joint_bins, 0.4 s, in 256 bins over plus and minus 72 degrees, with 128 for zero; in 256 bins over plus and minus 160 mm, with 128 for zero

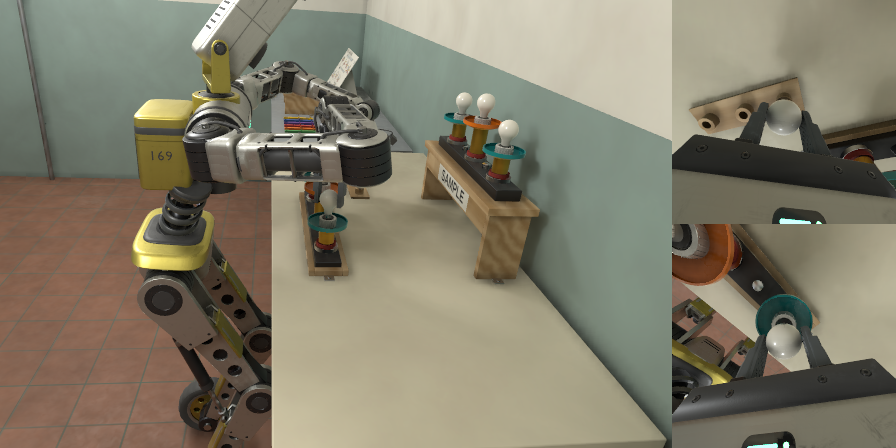R joints 99 30 -87 128 -79 91 37, 295 -68 156, 0 0 -100, 87 -50 0, 46. L joints 101 63 -112 98 -87 78 4, 444 338 63, -1 1 -100, -50 -87 0, 43. Torso joints 377. Base. Camera 153 -1155 618, 13 89 -43, 99 -12 7

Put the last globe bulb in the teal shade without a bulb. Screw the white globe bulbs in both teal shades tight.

130 128 126 128 129 126 150 86 131 129 129 129 129 131 128 86 129 128 128 128
